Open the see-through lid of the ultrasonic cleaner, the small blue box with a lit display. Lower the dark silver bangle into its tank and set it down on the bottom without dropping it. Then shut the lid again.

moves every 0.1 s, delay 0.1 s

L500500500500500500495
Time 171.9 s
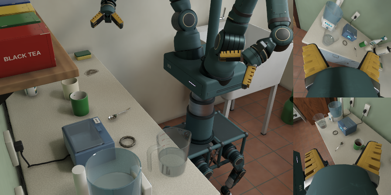C533 R451619577501549413400495496087e511551658 L566620469417549473450458575087e606544549

L496502500
L490505501499500499490
L479510502498501498500
L468514503497501497493
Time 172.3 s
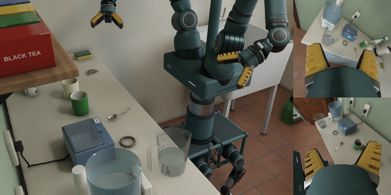C533 R451619577501549413400495496087e511551658 L563622469418550472449459576078e606544548

L459519503497501496500
L454521502496501496494
L450522501496502496500
L450521500496502496493
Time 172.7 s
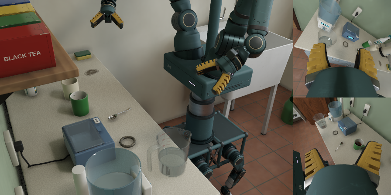C533 R451619577501549413400495496087e511551658 L545630470420553472449466579067e605545542

L448520499495501496500
L448519500495501496493
L449518503495501496500
L451516505496501496500
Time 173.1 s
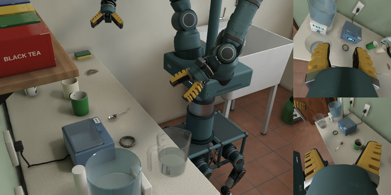C533 R451619577501549413400495496087e512551658 L526638470422556471449473582056e600548528

L452516508496501496494
L453518509496501496500
L456519509496501496493e464510480
L463517507496501496500
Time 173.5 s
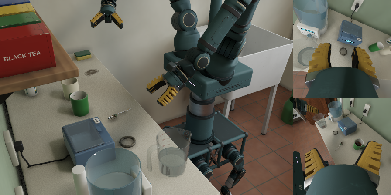C533 R451619577501549413400495496087e512551658 L503646473426559469450481584048e591553515

L469514505496501497500
L471514504497501497494e462506500
L468516504497501497500e451505508
L462518504496501497500e444507514
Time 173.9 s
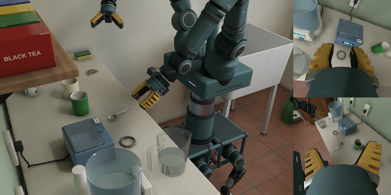C533 R451619577501549413400495496087e511551658 L491652475428561468450487586042e575557512

L460521504496501497493e441511516
L458524504496501497500e438516520
L457525504496501497500e439521523
L459525504497501496500e447523522
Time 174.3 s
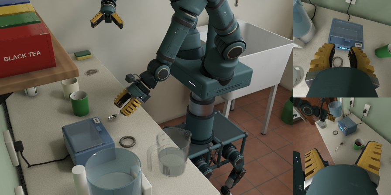C533 R451619577501549413400495496087e511550658 L471663477430563466452495588036e550562518

L466521503497501497500e457521519
L477515502498500498500e469517516
L487509501499500499497e481511512
Le492505506
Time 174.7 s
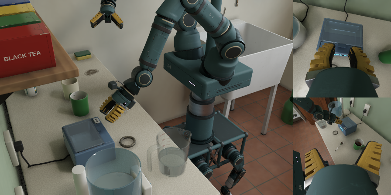C533 R451619577501549413400495496087e511551658 L458670479432564464453499588036e531570526

L499501500
hold
hold
hold
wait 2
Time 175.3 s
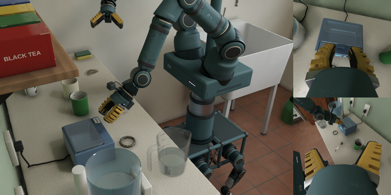C533 R451619577501549413400495496087e511551658 L458671479432564464453500588035e529571528

L496504497
L491510495500499500500e486511504
L487516492e478519508
L483518491e476523509
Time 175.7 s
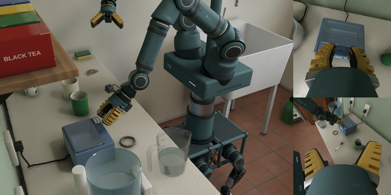C533 R451619577501549413400495496087e511551658 L455674477433564464452500588035e527574528

L487518493499499500500e479522508
L491515496e483517508
L496509498e489512507
L498506500e493507506
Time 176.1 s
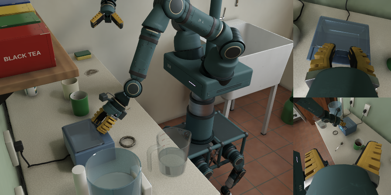C533 R451619577501549413400495496087e511551658 L451680474433564463452500587035e518582531

Le496504503
hold
hold
L500500499500500500490
hold
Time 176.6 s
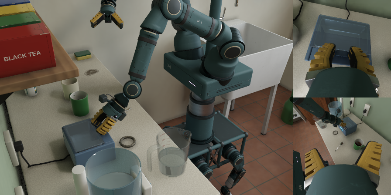C533 R451619577501549413400495496087e511551658 L450682474433564463452500587035e516584533

hold
hold
hold
hold
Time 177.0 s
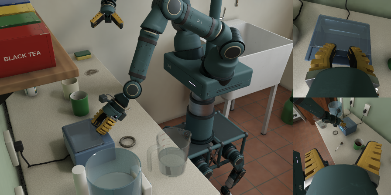C533 R451619578501549413400495496087e511551658 L450682474433564463452500588030e516584532

hold
L499496499500500500496
L499491499
L497480498
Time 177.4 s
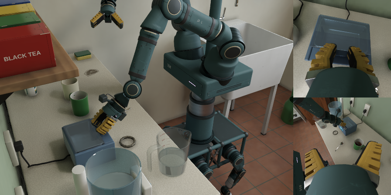C533 R451619577501549413400495496087e511551658 L450681474433564463452500588029e517584532

L494472497
L490467495
L487466493
L483468491
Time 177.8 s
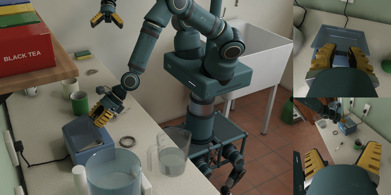C533 R451619577501549413400495496087e511551658 L448671473433564463452500588030e522577531

L479470489
L477474487
L474477486
L471481485
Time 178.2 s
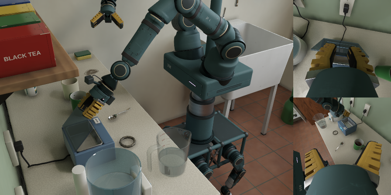C533 R451619578501549413400495496087e511551658 L440658469433564463452500588029e528575524

L470485483
L469492482
L469497483
L475500486
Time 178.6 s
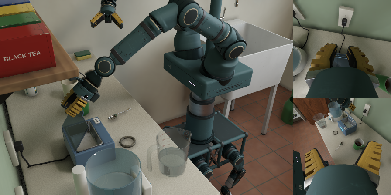C533 R451619578501549413400495496087e511551658 L429652462433564463451500587026e529584511

L482502490500500500515
L490501496
L497501499
hold
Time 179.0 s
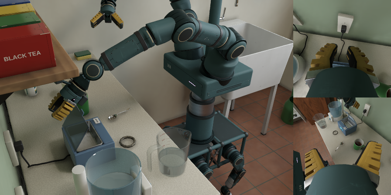C533 R451619577501549413400495496087e511551658 L419652457434565463451500587026e525594506

hold
hold
hold
hold
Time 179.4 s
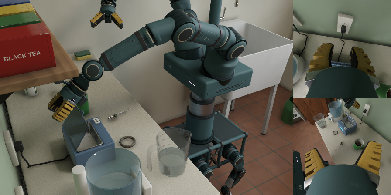C533 R451619577501549413400495496087e511551658 L419652457433564463451500587043e525594506

L504499503501499500500
L509499506502497499500
L517499509504493497500
L525501512507490495506
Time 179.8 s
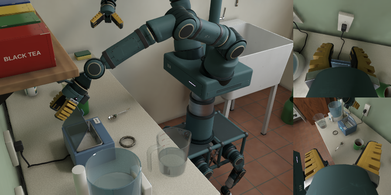C533 R451619577501549413400495496087e511551658 L421651458435566462449499586043e526592508

L531504514508488494500e508473517
L537508515509487493510e508473518
L538512516510486493500
L538516515510485493503
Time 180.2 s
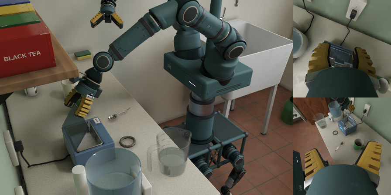C533 R451619577501549413400495496087e511551658 L435654465448576460434494575054e529580515

L539520514510485492500
L539520514511485492503
L539519515511486493500
L540520515510485493504e511492498
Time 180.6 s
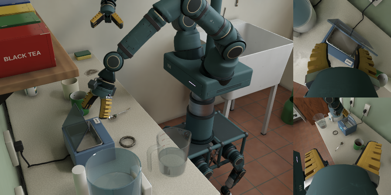C533 R451619577501549413400495496087e511551658 L452662471465586463419491557062e532574519

L538519514510486492500e510494497
L537520514510486492500e508495497
L535523513510486493500e507499492
L530527511509487493500e503505489
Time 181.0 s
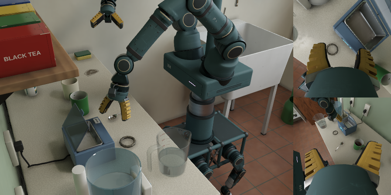C533 R451619577501549413400495496087e511551658 L468670477481593470408493538068e537570518

L523534508509488494500
L514540505508489494500e491521483
L507542503507491495500
L502537501505493497500
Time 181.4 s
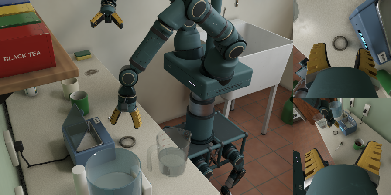C533 R451619578501549413400495496087e511550658 L477685480494598480402498521068e535575513

L501528501504495498500e491521489
L500518500502497499500e497516488
L500508499501498499500
hold
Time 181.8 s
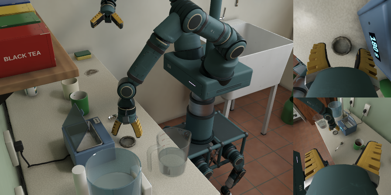C533 R451619577501549413400495496087e511551658 L477696480498599484401500514068e532584507

hold
hold
hold
L500493500499502501496
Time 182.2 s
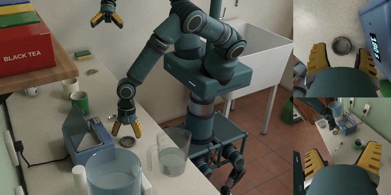C533 R451619578501549413400495496087e511551658 L477696480498599484401500513068e532585507

L500485500498503502500
L500472500497505502500
L500463500496507503500
L497458499494509504492
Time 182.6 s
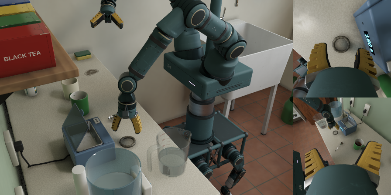C533 R451619577501549413400495496087e511551658 L477690480495598482402499518065e534581508

L495460499494510504489
L490466499493512505500
L486474498492513505494
L483480497491514506500
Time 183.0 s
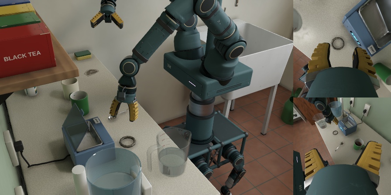C533 R451619577501549413400495496087e511551658 L474671480484595473407494535052e542570512

L481481496491515506495
L481482497491515506500
L482482497491514507495
L482482496491514507500
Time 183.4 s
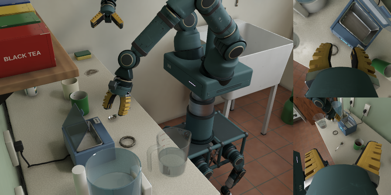C533 R451619577501549413400495496087e511551658 L467664479471590467416492553047e544567515

L482482497491515507496
L481483497491515507500
L481484496491514506500
L479486494491514506500
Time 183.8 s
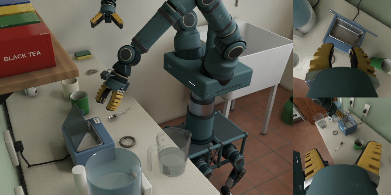C533 R451619577501549413400495496087e511551658 L458656477453580463432493573041e544565517

L477489492491513506500
L477494490493512506500
L476496489494511505500
L482498489495508504500
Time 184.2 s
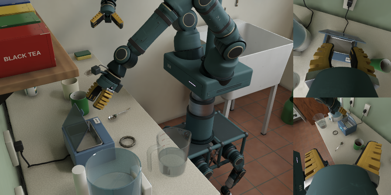C533 R451619578501549413400495496087e511551658 L448652473440571464447498585041e542567518

L488499492497504503500
L494499497498502502500
hold
L499499501500500500500
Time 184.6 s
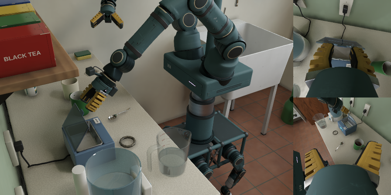C533 R451619577501549413400495496087e511551658 L444652471435568465452500588041e538570518

hold
hold
L500500500
hold
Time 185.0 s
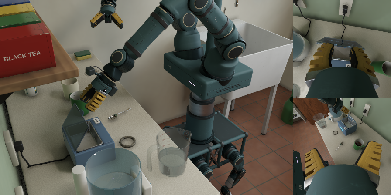C533 R451619577501549413400495496087e511551658 L444652471435568465452500588041e538570518

hold
L496504497
L491508494
L487511493
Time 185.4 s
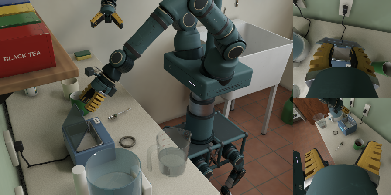C533 R451619577501549413400495496087e511551658 L443652471435568465452500588041e537571517

L487511493500500499500
L491508495
L495505496
L497502499
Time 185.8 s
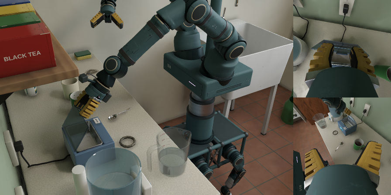C533 R451619577501549413400495496087e511551658 L438657468436569465452500588041e535577511

hold
hold
L500500500500500500481
hold
hold
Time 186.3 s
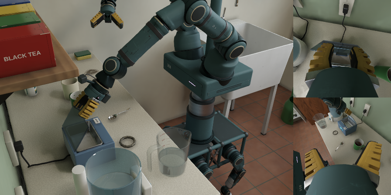C533 R451619577501549413400495496087e511551658 L438657467436568465452500588041e535578511

hold
hold
hold
hold
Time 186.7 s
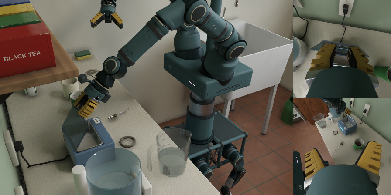C533 R451619577501549413400495496087e511551658 L438657468436568465452500588029e535578511

L497499498
L493496496500500501500
L487493493
L481491490499500502500
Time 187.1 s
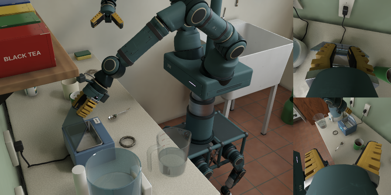C533 R451619578501549413400495496087e511551658 L437656467436568465453500588029e535579509

L477491488
L475493487499500502500
L474496486499500503500
L475498486
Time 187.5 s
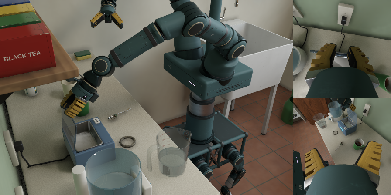C533 R451619577501549413400495496087e511551658 L426652462434567464452500588029e534587503

L480500489499500502500
L486500492499500502514
L492500495
hold
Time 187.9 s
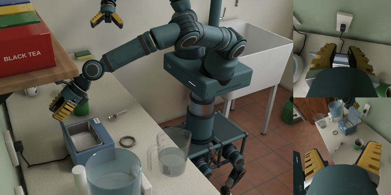C533 R451619577501549413400495496087e511551658 L419652458433565464452500588029e529597501

L500499499
hold
hold
hold
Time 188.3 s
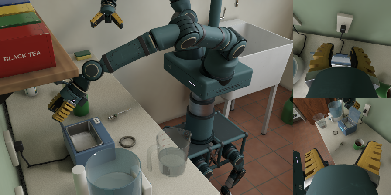C533 R451619577501549413400495496087e511551658 L419652457433564464452500588042e528598501

hold
L504499503501498499500
L510499505502496498503
L518499509504493497500
L525500512507490495506
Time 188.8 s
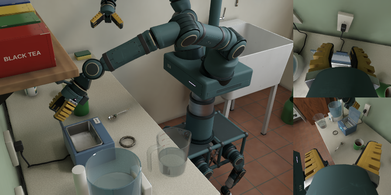C533 R451619577501549413400495496087e511551658 L420652458434566463450499587042e529595502

L531503515509488494500e510472512
L535508516509486493503
L538513516510485493500
L538516515510486493503
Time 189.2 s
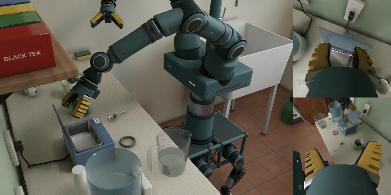C533 R451619577501549413400495496087e511551658 L433654464446575461436494576054e533583507

L539518514510485492500
L539519514510485492503
L539519515511485493500
L539519514511485493503
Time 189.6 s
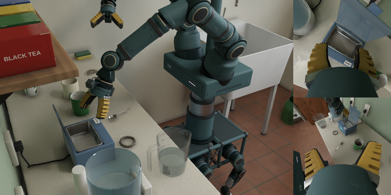C533 R451619577501549413400495496087e511551658 L448660469461584462422492562062e538577509

L539519514510485492500
L539520515510485492500
L535523514510486493500
L530527512510487493500
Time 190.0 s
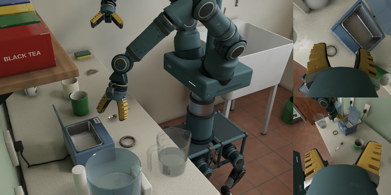C533 R451619577501549413400495496087e511551658 L466669476479593469408493539067e542573509

L522534508509487493500
L514539505508489495500
L508541503507491496500
L503538501505493496500
